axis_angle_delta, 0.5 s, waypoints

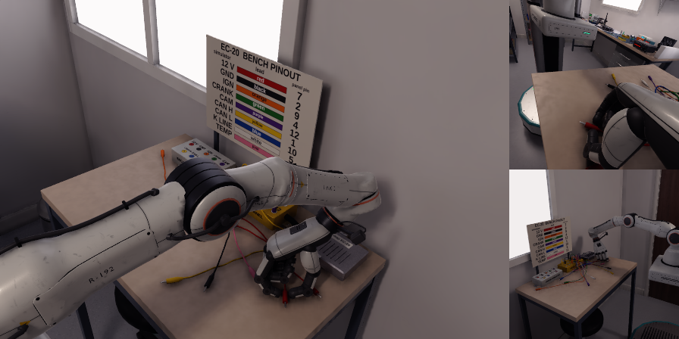R 615 -112 -2, -26 -19 -95, -62 79 1, 4, tips 24 49 154, 25 85 156, 9 61 105, -14 57 94, -30 55 84. Base. Camera 66 -432 778, 65 51 -57, 65 -76 6

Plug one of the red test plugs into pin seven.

position: 0.0 0.0 -0.5; rotation: -0.37 -0.78 0.50 0.1; gripper: 0.0; thumb: 0.0 0.4 0.0; index: 0.0 -0.4 0.0; middle: 0.0 0.0 0.0; ring: 0.0 0.0 0.0; little: 0.0 0.1 -0.1
base: 0.0 0.0 0.0
